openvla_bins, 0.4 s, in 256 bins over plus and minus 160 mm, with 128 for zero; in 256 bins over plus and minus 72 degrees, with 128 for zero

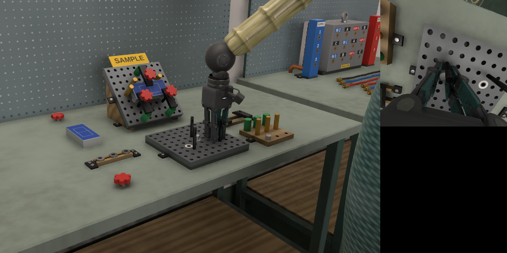R 75 18 1199, -4 93 37, -78 20 -59, 19. Base. Camera 489, 3 -93 -36

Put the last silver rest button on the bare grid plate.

128 125 127 128 128 128 59 128 128 128
